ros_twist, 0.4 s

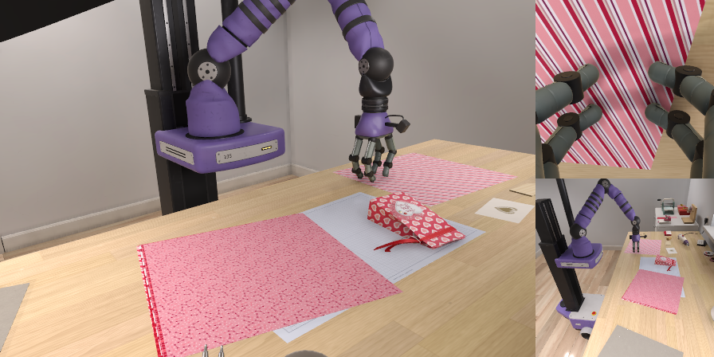R 445 213 775, 0 0 -100, 6 -100 0, 36, tips 18 -26 147, 18 26 146, -18 24 146, -18 -27 147. Camera 1075 -548 1076, -78 55 -30, 59 81 -5

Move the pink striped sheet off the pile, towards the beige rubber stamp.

twist: {linear: {x: -0.001, y: -0.001, z: 0.033}, angular: {x: 0.00, y: 0.00, z: 0.00}}
gripper: {position: 0.050}
thumb: {thumb_x: 0.000, thumb_y: -0.021, thumb_z: -0.001}
index: {index_x: 0.000, index_y: 0.025, index_z: 0.001}
middle: {middle_x: 0.000, middle_y: 0.024, middle_z: -0.002}
ring: {ring_x: 0.000, ring_y: -0.022, ring_z: -0.001}
